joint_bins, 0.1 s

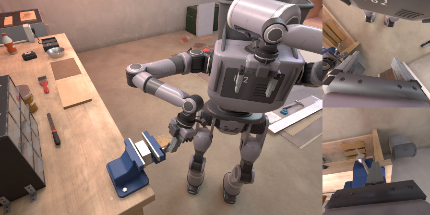R joints 91 52 -91 119 -109 97 -70, 435 -268 101, 27 -25 -93, 69 72 1, 0. L joints 128 7 -82 95 -51 98 -86, 279 -19 321, 0 0 -100, 0 100 0, 94. Torso joints 391. Camera 920 -181 729, -74 -20 -65, -26 97 -1

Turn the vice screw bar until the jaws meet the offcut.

128 145 129 141 128 128 124 0 128 128 128 128 128 128 128 255 128
